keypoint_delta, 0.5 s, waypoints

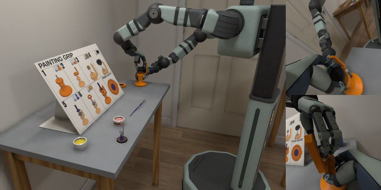R -13 415 1221, -33 42 -84, -93 -1 36, 25, tips 12 20 104, 18 58 105, 4 57 105, -10 56 102. L -12 351 1218, 13 99 -11, -69 1 -72, 39, tips 14 -12 105, 20 -64 105, 5 -65 105, -8 -33 50. Base. Camera 1258, 0 40 92, 100 0 0

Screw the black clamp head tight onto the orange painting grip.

R500504499488499506515499495t497513496i499493498m500496499r500498500 L499500501505499511490500485t498486498i499505500m500506499r500500498 B500500500
